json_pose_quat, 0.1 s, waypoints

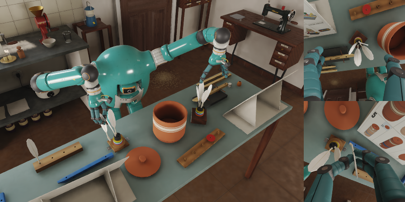R 513 -254 242, 25 4 -97, 68 -71 15, 0, tips 0 -8 145, 12 6 146, -12 7 147. L 505 352 318, -1 1 -100, 0 -100 -1, 126, tips 0 75 145, 12 -74 147, -12 -74 147. Base. Camera 1309 -354 1007, -70 31 -64, 40 92 0
{"right": {"position": [0.513, -0.254, 0.242], "rotation": [0.031, 0.917, 0.377, 0.126], "gripper": 0.000, "thumb": [0.000, -0.008, 0.145], "index": [0.012, 0.006, 0.146], "middle": [-0.012, 0.007, 0.147]}, "left": {"position": [0.505, 0.352, 0.318], "rotation": [0.003, -1.000, -0.001, 0.004], "gripper": 0.126, "thumb": [0.000, 0.075, 0.145], "index": [0.012, -0.074, 0.147], "middle": [-0.012, -0.074, 0.147]}, "base": [0.000, 0.000, 0.000]}

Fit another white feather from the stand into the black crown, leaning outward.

{"right": {"position": [0.497, -0.192, 0.242], "rotation": [0.034, 0.973, 0.198, 0.116], "thumb": [0.000, 0.001, 0.141], "index": [0.012, -0.001, 0.143], "middle": [-0.012, -0.002, 0.143]}, "left": {"rotation": [0.000, -1.000, 0.000, 0.000]}, "base": [0.000, -0.001, 0.000]}
